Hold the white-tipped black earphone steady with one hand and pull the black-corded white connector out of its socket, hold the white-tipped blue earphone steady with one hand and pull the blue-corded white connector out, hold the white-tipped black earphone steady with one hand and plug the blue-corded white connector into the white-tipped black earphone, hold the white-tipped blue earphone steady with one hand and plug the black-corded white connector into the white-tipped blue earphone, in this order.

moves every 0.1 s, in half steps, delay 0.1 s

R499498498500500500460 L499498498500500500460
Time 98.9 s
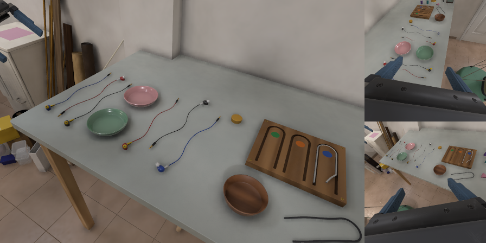C541 R523543258491563577599499512110e537533092 L402563391577562484464521409110e272605351

R500504515497498497460 L515504500504508499460
R501514538492494491460 L539516503513520498460
R504528564489490486460 L564528509518530497460
R505534579489490486460 L580534512520532496460
R502534584489490486466 L587534510519532493460e575512541
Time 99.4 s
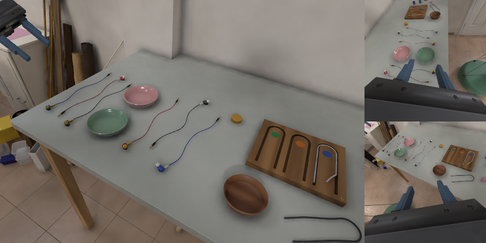C541 R523548267492568573598494517049e546544105 L411567392575563477451529418045e276603355

R499530585489490486500 L588534508519532493479e587524537
R499530585489488486500 L563524504536542486500
R500530584489488486500 L527508500562556475500
R500532584489488486500 L503500497579566467500
R499532585489490486500 L497496497583570467500
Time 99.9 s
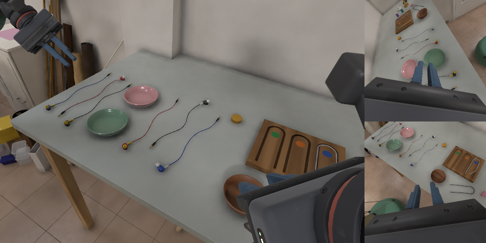C541 R524558293493576564594484530025e561563145 L427574394572563471431565469014e293608362

R503532587489490488500e518520620 L499496498583572467500
R504532585489488488500e512518614 L501498498581572466500
R506532585489488488500e506518611 L499498498583572467500
R502532584489488488500e503514609 L499496498583572467500
R504534585489488488500 L499494498584572465500
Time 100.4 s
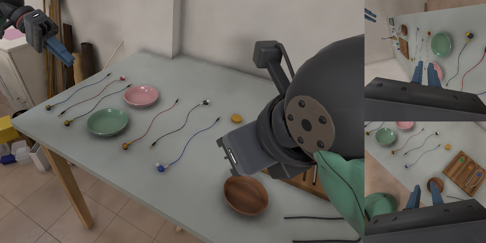C541 R525566314494583556589479540025e563567168 L427574394572563471459573554014e296611361

R504532583489486488500 L499496498581570466500
R504532583488486490500 L499496496583570467500e523514499
R503532587490486491500 L499496496585572467500
R504532585490488491500 L501496496583572467500
R504534585488488490500 L501496496583572467500
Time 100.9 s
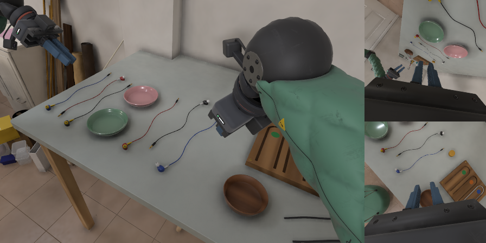C541 R526577339496589545580476555025e561568199 L427574394572562470533507594014e299615360

R502524561492490491500 L499496496564554475500
R501510525 L499496498531526488500
hold
R502494494
hold
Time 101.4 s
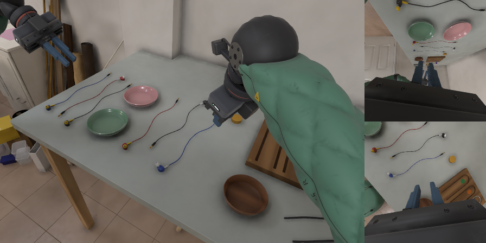C541 R527580347497591542577475559025e560567208 L427574394572563470554476581014e300615360

hold
hold
R501496496 L501494496
L502494494
hold
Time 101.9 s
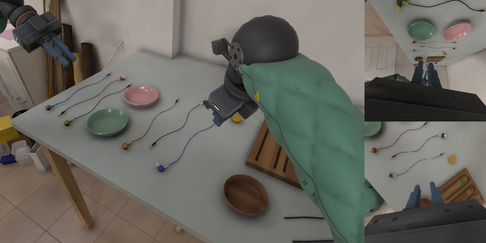C541 R527580347497591542577475559025e560567208 L427574394572563470554476581014e300615360

hold
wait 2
Le484480510
R499496496 Le459454517
Le447438522
Le452436521
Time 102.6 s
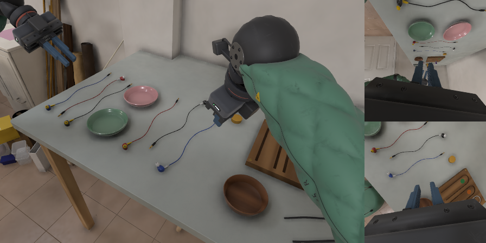C541 R527580347497591542577475559025e560567208 L427574394572563470554477581014e295611362

Le454432522
L501496498e458430521
Le463434518
Le466434517
Le470434516
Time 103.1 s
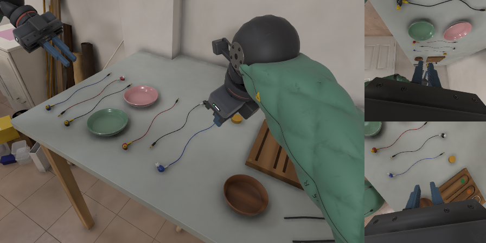C541 R527580347497591542577475559025e560567208 L427574394572563470554477581014e282592366

Le475440513
Le479440513
Le484446512
Le488446513
Le492450512
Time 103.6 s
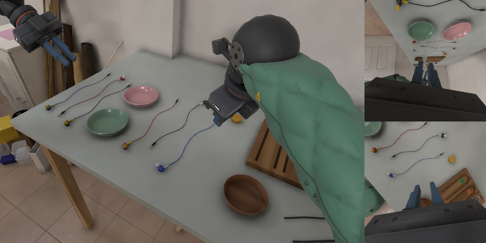C541 R527580347497591542577475559025e560567208 L427574394572563470554477581014e272570370

Le493460508
Le497460510
Le500468508
Le502472509
Le502478507
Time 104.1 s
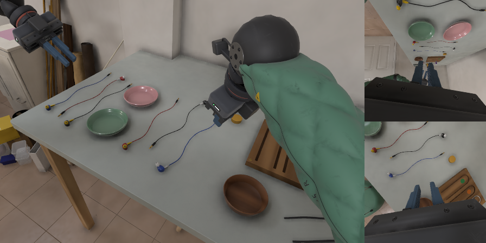C541 R527580347497591542577475559025e560567208 L427574394572563470554476581014e268556371

Le504482507
Le506480508
hold
R501496498 Le507490506
Le507486506
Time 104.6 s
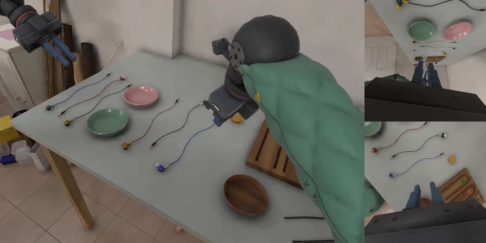C541 R527580347497591542577475559025e560567208 L427574394572563470554476581014e267550371

Le508482509
hold
Le508494507
hold
Le506482508
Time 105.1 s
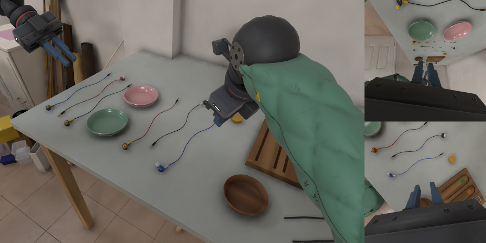C541 R527580347497591542577475559025e560567208 L427574394572563470554477581014e267545372

hold
Le508482509
hold
L499498496
hold
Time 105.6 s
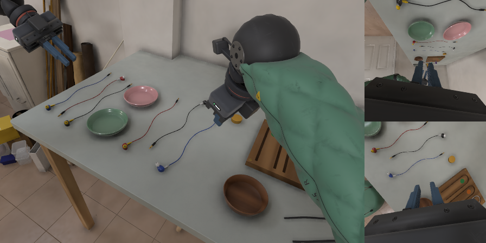C541 R527580347497591542577475559025e560568208 L427574394572563470554476581014e266541372

hold
hold
R503512532495494496500 L501496496534528485500
R503528568489488495500 L505498497562554473500
R501536588488486492500 L534514504556554475500
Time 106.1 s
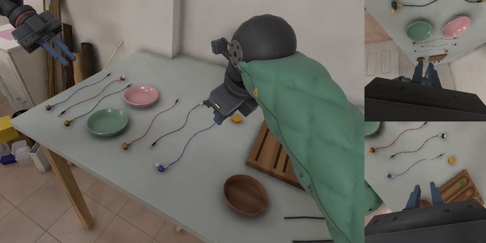C541 R527583354497592538574476563025e558567215 L427574394573562471564455563014e266541372

R503538589488486492500 L570530509534542485500
R506538583488486492500 L589536508520534489500
R506536583490484493500 L592534507517532491500
R502534582490484493500 L588534506518530489500
R501534580490486493500 L586534505519530487500
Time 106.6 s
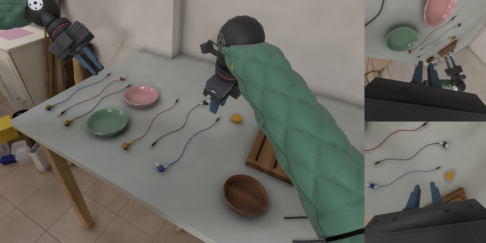C541 R529594377498596527563480575025e549564239 L448584397568561460573437527014e289554384

R502534582490486493500 L588536508517530486500
R502538582490484493500 L588536508515530486500e613554528
R504540583488484492500 L589536508515530486500e616552523
R505538575489486495500 L584532506515526486500e607544518
R501522546495492496500 L552520501509516490500e574534510
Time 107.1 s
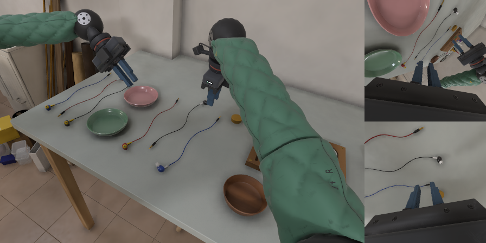C541 R530605399500599516552486585025e534559263 L471594400564559450567426498014e315566390

L519502499
L499492496
R500494494
hold
hold
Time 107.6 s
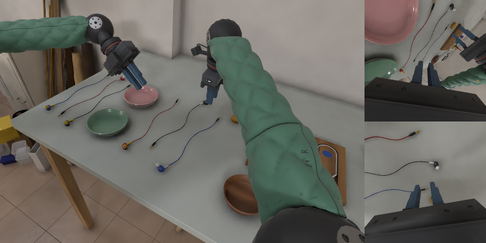C541 R530605401501599516550486585025e532559265 L474594399564559450566425495014e317567390

R500500500
R498500499 L500498500
hold
R499496498
hold
hold
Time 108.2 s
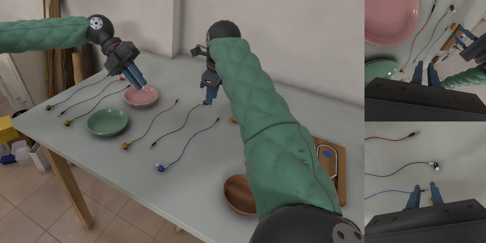C541 R529606402501599516550486585025e532559266 L474595400564558450566425495014e317567390

R500516534494494498500 L534510506506512493500
R503532568488488498500 L567524512513524485500
R498536575484486497500 L573530514512530481500
R500526554487488496500 L552522514512526483500e588532499
R496510528492490498500 L530508503508518488500e561518500
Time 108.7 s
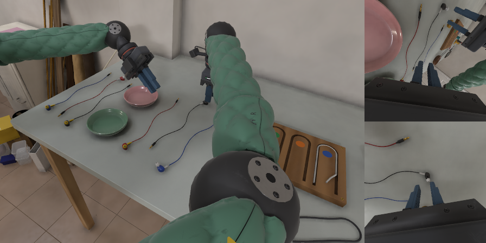C541 R530613414501600507544493590025e517556281 L485600403561556443556419480014e330573391

hold
R500492492501500498500 L502494492
R498494493 L502494494502500501500
hold
hold
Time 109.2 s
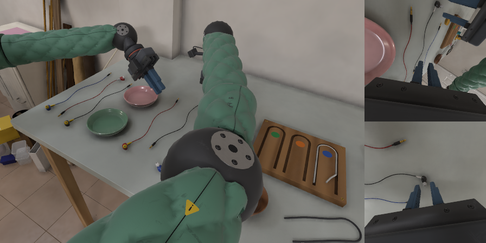C541 R530614416502600504541495591025e508554288 L488601403559555442551418475014e336575391

hold
hold
L499492498
hold
hold
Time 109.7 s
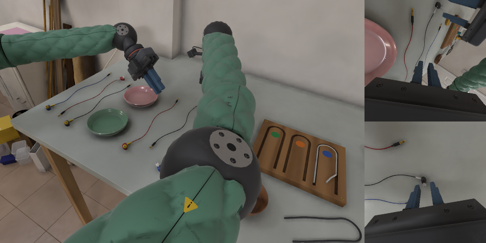C541 R530614417502600504541495591025e508554288 L488600403559555442551418475014e336574391

hold
R495518494
R496538493499500502500 L501496496
R496534493
R498516493
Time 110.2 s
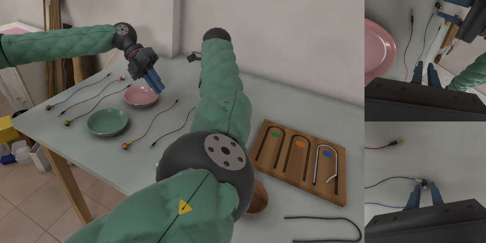C541 R529620417501600504541496591025e507556288 L488600403559555442551418475014e336574391

hold
hold
hold
R497496495500500500475
hold
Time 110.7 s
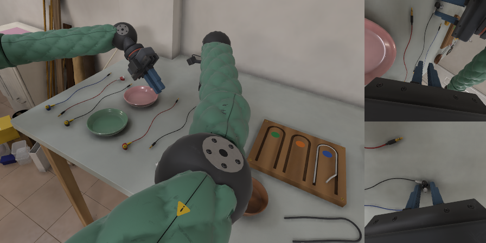C541 R529621416501600504541496591025e507557288 L488600403559555442551418475014e336574391

hold
hold
R498492493 L501496496
R500472494 L513496491
R498450493502498501500 L525496485
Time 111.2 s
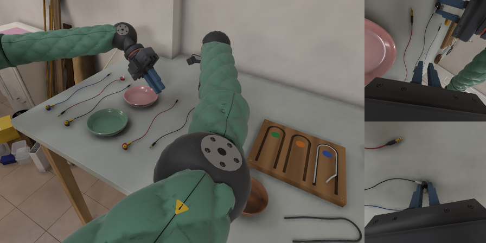C541 R529620417501600504541496591015e506557288 L488600403559555442551418475014e336574391

R494448486505492510500 L533494481
R489460476509484519500 L533492481
R486470469513480525500 L535490479
R481474465515480525500 L535492479e544504499
R481478461515480527500 L535494481
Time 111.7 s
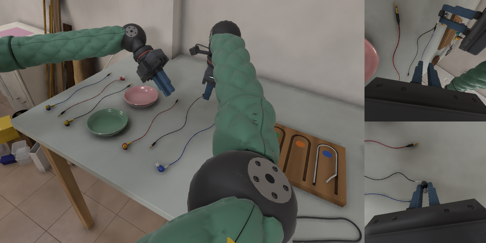C541 R527610411486598512530493595015e520558277 L498600398559555441552418475014e345575391

R479482460515482525500 L533496481
R477486458515482525500 L534498479
R477490458517480526500e517552463 L533500481
R478490456518480524500e513556464 L535500481
R479492458518482522500 L533504481
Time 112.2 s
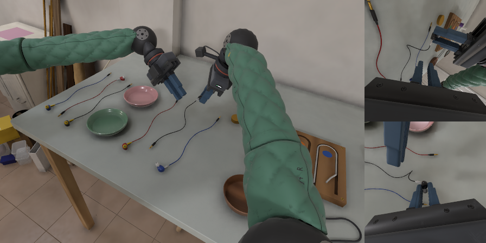C541 R521607401462590521516484597015e531570263 L507600394559555441551418475014e352576390

R482490463520482523500 L528504483
R486492471520484523500 L521504485
R493494483512490514500 L511500493
R496494493505496506500
R497496497
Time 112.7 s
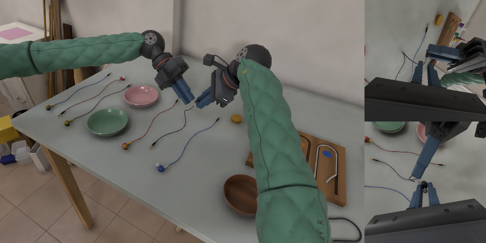C541 R518605395448581527508473596015e534578255 L511601392559555442552418475014e356577390

hold
hold
R501496496 L501496496
L501496496
R500494494 L502496494
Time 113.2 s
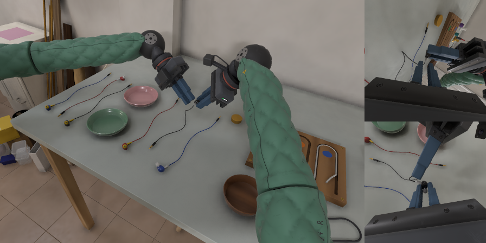C541 R519606395448581527508473596015e534578255 L512601392559555442551418475014e356577390

R500494494
hold
hold
L506502493502502499500e523498499
L514506489504504499500e530500497
L514506489e533508493
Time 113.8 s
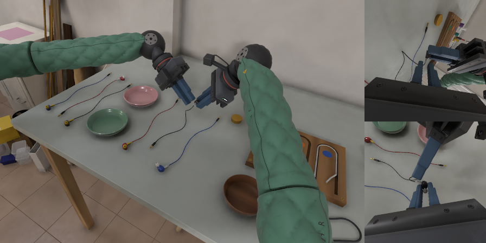C541 R519605395448581527508473596015e534578255 L512602391559555442551418474014e357577390

L509504492
hold
R499496498
L501494498500500500487
hold
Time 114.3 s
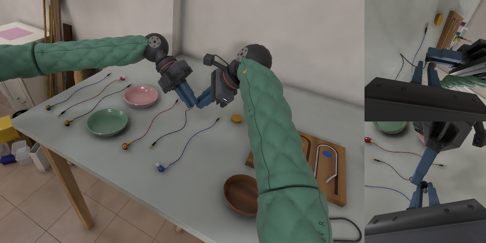C541 R519605395448581527508473596015e534578255 L514603390559556441551418472014e359577389

L501496498
hold
hold
L498496493
L497496491
L495496488
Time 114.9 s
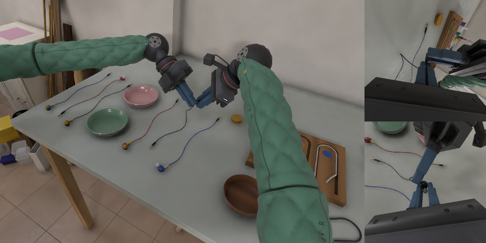C541 R519605395448581527508473596015e534578255 L514603390559556441551418473003e359577389

L494496486
L493496481
L493496481
L495498488
hold
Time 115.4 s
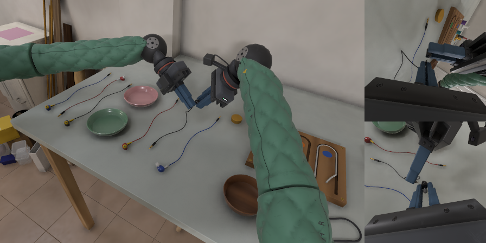C541 R519605395448581527508473596015e534578255 L513603387559556441551418473003e357578389

hold
hold
hold
R510498480493504494500 L491498508506498514500
R522500463486510485500 L482502518510498528500
R528498448482512482500 L477502529512496535500e531448514
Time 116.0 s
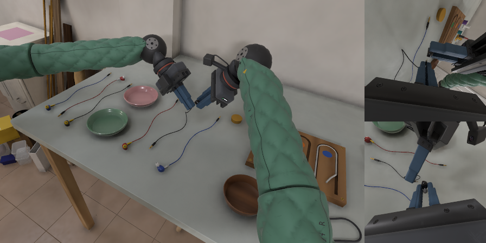C541 R520606393451583525509476597015e537577252 L511604388555561443556422471003e358574391

R528498442483512480500 L476506532514496538500
R528500433483512480500 L475506541516496538500
R523498432485514481500 L480508540514496536500
R516502432485514481500 L485510542514496536500
R512502433485512481500 L492512541514494536500
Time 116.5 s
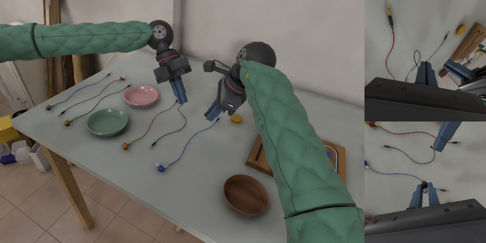C541 R527606377469593518518488598015e545573241 L506607398534581453578448466003e364562393

R508504431485512481500 L502514540516494536500
R504508430485514481500 L509518538517494534500e591466488
R495514434487514479500 L519520533519494535500
R487522438487514479500 L524520530519494535500
R480528450487514479500 L527522521519494535500
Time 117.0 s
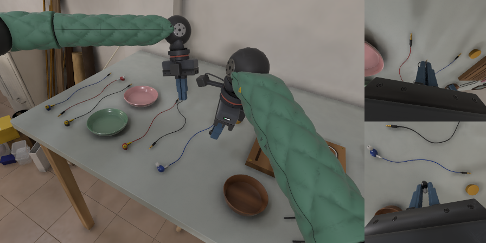C541 R527610360488599508529495596015e551571230 L508612409508594466592480466003e383553391

R478532462489512480500 L526522518518494530500
R481536480491508487500 L521526521513496521500
R492536491 L513530525
R498528499 L504526520
R498518499 L503518509
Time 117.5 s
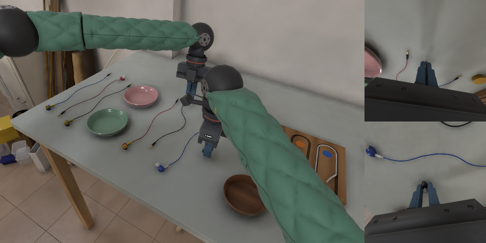C541 R524619354500600501535499593015e551573230 L513619415491597475595500468003e398552385

L499506502
R499500496502500499500
L499500498
R501498498500500500500
R500498500500500500510 L499500498500500500511
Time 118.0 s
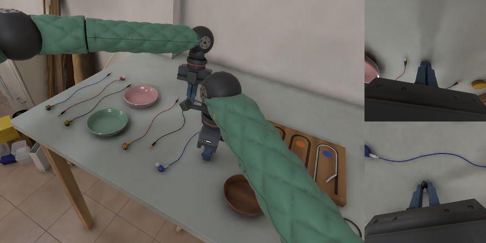C541 R524621354500600502536498593015e551574229 L513621416492597476595500468003e399553385

R500498500500500500500
hold
hold
R499492498 L499496498
R499470498 L499472498
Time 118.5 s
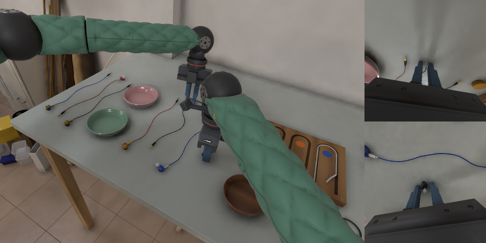C541 R524621354500600502535498593025e551574230 L513621416492597476595500468014e399553385

R495446496500502500500 L499450496e517480493
R467436486500510500500 L498446491496504493500
R435444472500518500500e492506512 L498462487490506484500
R412460465498524499500e488518511 L497474482485508479500
R408476464498532501500e489520509 L498480480485506479500
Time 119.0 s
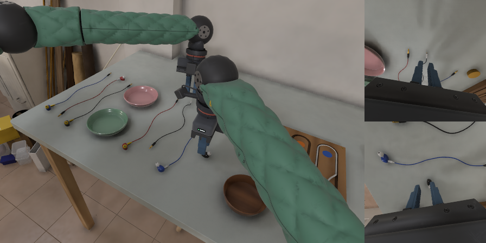C541 R515609351501600502544498590025e551572230 L513612414498596472594492466014e393550388

R440490476499562502500e486526511 L498480479485506479500
R480496490499594502500 L499480477487508479500
R497500497499612502500 L497482476487508479500
R501498498499614502500 L497484474487506479500
R501498498499614502500 L495484474487506479500
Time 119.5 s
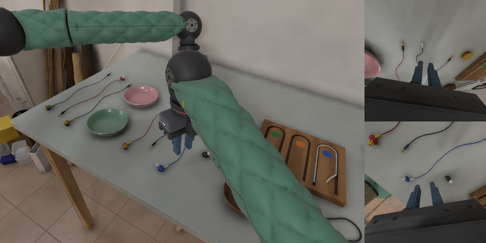C541 R505607347500600501588499548025e549577231 L513608410512591461588473462014e386553390

R499498498500616500500e479542508 L497486470487506479500
R499498498500614500500 L497486474487506479500
R499498496500614500500 L498488472488506478500
R501498496500614500500 L498488472490506478500
R501498498500614500500e471546512 L496490472490506478500
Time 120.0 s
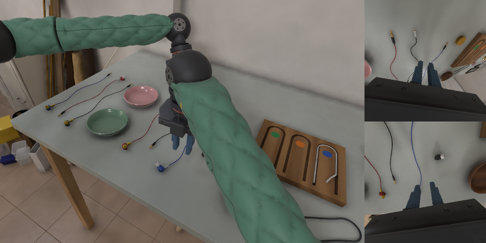C541 R505607347500600501580500440025e544588232 L512605403527582450578450461014e375561391

R499498498502614501500 L499488470488506478500
R499498498502616501500 L497490470488506478500e489532495
R501496498499616502500 L498490472490504476500
R493498496499610502500 L496490472490504476500
R460506482498580499500e488514505 L498490472490504478500
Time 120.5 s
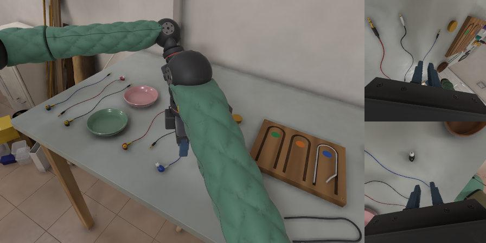C541 R505607347499600501490501401025e536600234 L511603396540570441564433463014e367569391

R426516469498546499500e514482494 L498490472490504478500
R424524467500528500500e528462492 L499488475490504476500
R441530474499522502500e525466493 L498492480490504478500
R469520484499514502500e513478498 L499494489494502486500
hold
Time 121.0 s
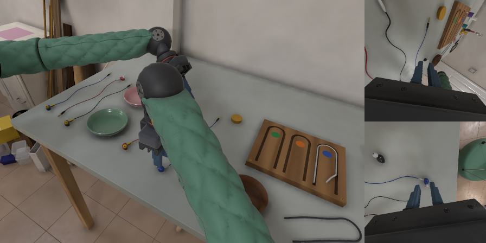C541 R491613341500600500455501411025e540595232 L511601391550557435549419467014e362576390

hold
hold
R499502502500494500500e502492507
R501512504500490500500e508480507
R501522504e514472502
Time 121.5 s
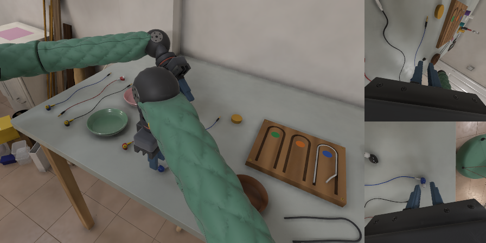C541 R490614341500600500455500411025e542592232 L511601391551555434547418468014e362577389

R502528501e515472498
R501522498e513474500
R499514496e508482500 L499496496
R499504496e503490503
hold
